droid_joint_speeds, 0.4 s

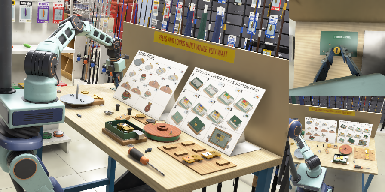R joints -52 66 -35 54 34 48 1, 648 438 887, 33 13 -94, 37 -93 0, 27. Torso joints 358. Base. Camera -475 -1557 1480, 53 81 -27, 85 -52 9

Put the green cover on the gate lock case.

[-0.01, -0.03, 0.00, 0.02, -0.01, 0.01, 0.00, 0.89, 0.000, 0.000, 0.000, 0.000]
